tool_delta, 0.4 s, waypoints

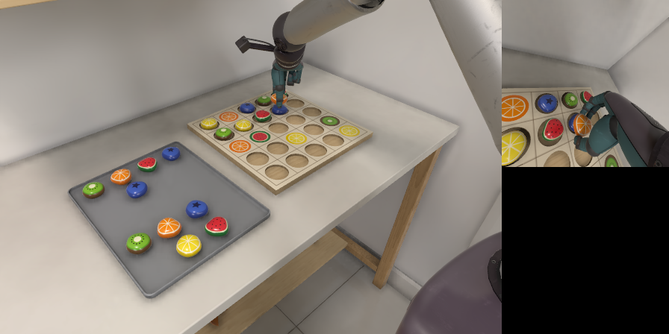R 75 442 847, 0 100 0, 7 0 100, 37, tips 14 18 124, 24 71 125, 7 71 125, -10 43 56, -22 41 51. Camera 1256, 0 62 78, 100 0 0

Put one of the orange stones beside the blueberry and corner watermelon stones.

R451558510500500498485t500508499i499495499m500496499r501499501l501499501
